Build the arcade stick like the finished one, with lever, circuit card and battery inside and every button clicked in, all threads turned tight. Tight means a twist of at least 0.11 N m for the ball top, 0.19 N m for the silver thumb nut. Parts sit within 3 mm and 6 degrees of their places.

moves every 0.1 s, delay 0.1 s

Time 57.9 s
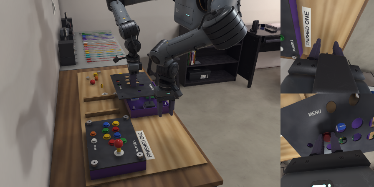C528 R492650553500600499485501599023e462552614 L525652480500600500597500526040e557545425

R532507508e503506490
R521516505e504508489
R507523502e504512494
R501524501e504513497
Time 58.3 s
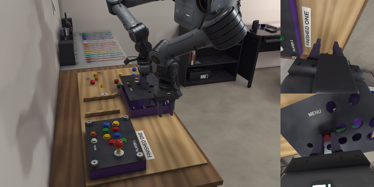C528 R501657556500600499484501599023e464557611 L525652480500600500597500526040e557545425

R500521501
R499512500
hold
hold
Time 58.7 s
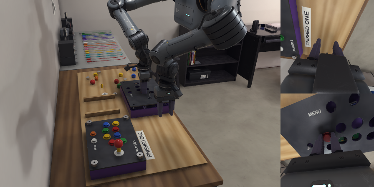C528 R501663556500600499484501599023e465560611 L525652480500600500597500526040e557545425

hold
hold
R500499500
hold
R500499500501500500500
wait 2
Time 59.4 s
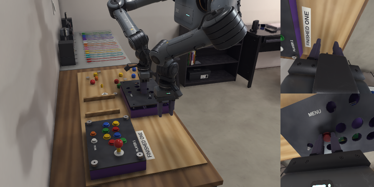C528 R501663556500600500484500599023e465560610 L525652480500600500597500526040e557545425

R500502500
R500505499
R500506499
R500505500
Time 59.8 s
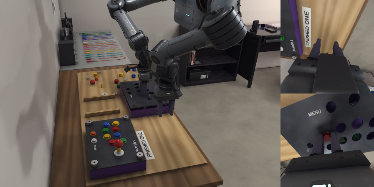C528 R501665556500600500484500599023e465561610 L525652480500600500597500526040e557545425

hold
hold
hold
R500502500
R500507500500500500510
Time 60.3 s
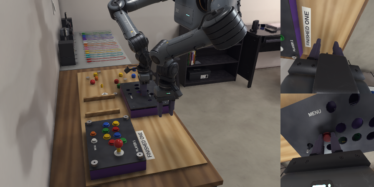C528 R501666556500600500484500599023e465562610 L525652480500600500597500526040e557545425

R500505500500500500509
R500501500
hold
R500500500
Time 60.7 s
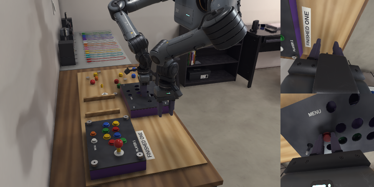C528 R501668556500600500484500599032e466563610 L525652480500600500597500526040e557545425

R500501500500500500491
hold
hold
R500500500500500500508
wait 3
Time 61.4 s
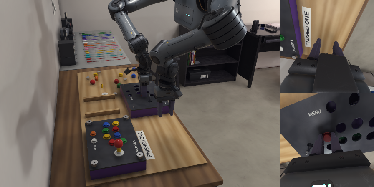C528 R501668556500600500484500599024e466563610 L525652480500600500597500526040e557545425

hold
hold
R500495501
R498480503
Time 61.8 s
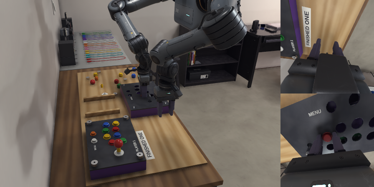C528 R501668556500600500484500599032e465563610 L525652480500600500597500526040e557545425

R491473512
R477482530500501500500
R467495546500502500500
R462502553500502500500
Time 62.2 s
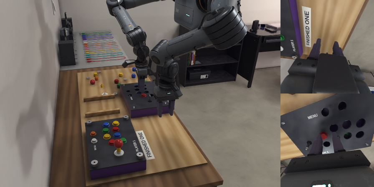C528 R494660565500600500485500599032e462555625 L525652480500600500597500526040e557545425

R462505553500502500505e502486560
R462506553500502500500e507487556
R462507552500502500500e511490553
R462511552500502500500e514494547
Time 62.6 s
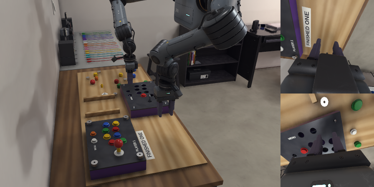C528 R477662589500600500488500599032e464550651 L525652480500600500597500526040e557545425

R466515547500502500500e513495537
R474516536500502500500e513506527
R482513523e511511519
R493507510e506508509
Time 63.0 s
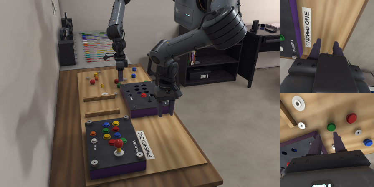C528 R463668607500600500491500600037e470551665 L525652481500600500597500526040e557545425

R498502502
hold
hold
R501509499
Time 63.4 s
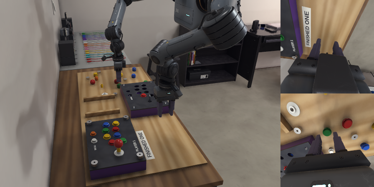C528 R462669609500600500491500600037e471552665 L525652480500600500597500526040e557545425

R501519499
R501520500
R500516500500500500480
R499509500
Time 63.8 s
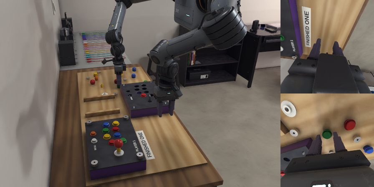C528 R463676608500600500491500600037e470557663 L525652480500600500597500526040e557545425

hold
hold
hold
hold
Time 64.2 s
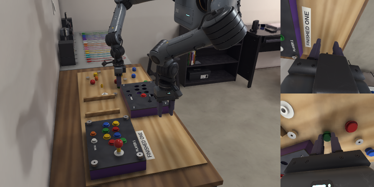C528 R462678608500600500491500600024e470557663 L525652480500600500597500526040e557545425

R501497499
R505484495500500500493
R509469490
R518461481
